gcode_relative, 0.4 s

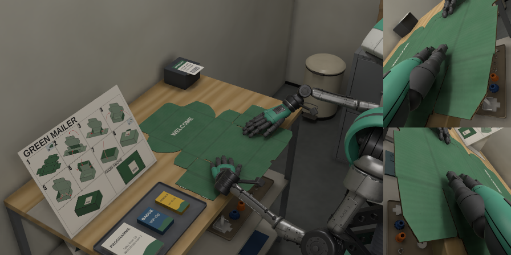R 498 -141 761, 14 21 -97, 52 81 26, 31, tips 56 104 74, 27 145 95, 4 156 99, -18 146 96, -40 121 88. L 498 176 763, 14 -21 -97, -50 83 -25, 31, tips 55 -104 75, 26 -144 96, 2 -155 100, -18 -145 97, -39 -119 90. Base. Camera -69 1288 1954, 43 -67 -60, -85 -53 -1

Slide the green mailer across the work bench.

T1 G91 G1 X-47.5 Y-16.3 Z1.1 A-0.2 B0.1 C0.6 S14.7
T1 M100 (index) 0.3 -3.2 2.5
T1 M100 (middle) 0.0 -1.2 1.3
T1 M100 (ring) -0.5 -1.2 1.0
T2 G91 G1 X-48.5 Y-15.9 Z-0.1 A-0.2 B0.2 C0.2 S15.2
T2 M100 (index) 1.0 0.2 0.2
T2 M100 (middle) 1.2 0.3 0.9
T2 M100 (ring) 0.6 2.6 1.9
T2 M100 (little) 1.4 1.4 1.2
